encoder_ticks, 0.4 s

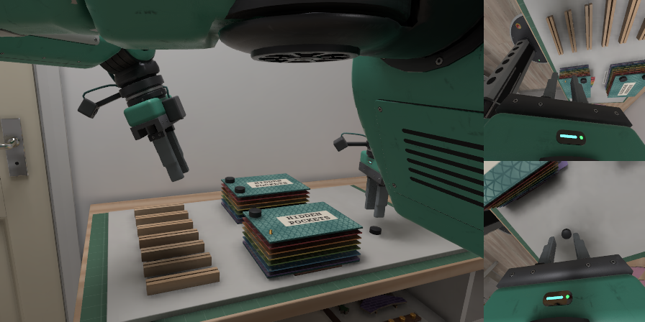R joints 69 47 -91 119 -110 82 -1, 462 -177 914, -1 1 -100, 96 -26 -1, 36. L joints 86 70 -92 123 105 -75 116, 437 264 1046, -14 -34 -93, 92 -40 1, 27. Torso joints 720. Base. Camera -116 355 1211, 91 -33 -26, -34 -94 2
2829,2578,1016,3403,792,2986,2037,36,3023,2844,1006,3447,3241,1192,3372,27,720,0,0,2048

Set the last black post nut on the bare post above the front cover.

2806,2590,1004,3387,767,2961,2015,36,3023,2844,1006,3447,3240,1191,3373,27,721,0,0,2048
